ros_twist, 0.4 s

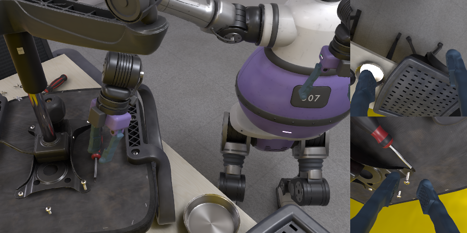R 521 -577 261, 28 -28 -92, 65 76 -3, 26. L 373 -52 342, 0 0 -100, 0 100 0, 100. Camera 1040 -377 895, -71 -4 -70, -6 100 1

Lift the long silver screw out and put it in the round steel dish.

right_twist: {linear: {x: 0.096, y: -0.091, z: -0.003}, angular: {x: -0.04, y: -0.12, z: -0.19}}
right_gripper: {position: 0.026}
left_twist: {linear: {x: 0.000, y: 0.000, z: 0.000}, angular: {x: 0.00, y: 0.00, z: 0.00}}
left_gripper: {position: 0.100}
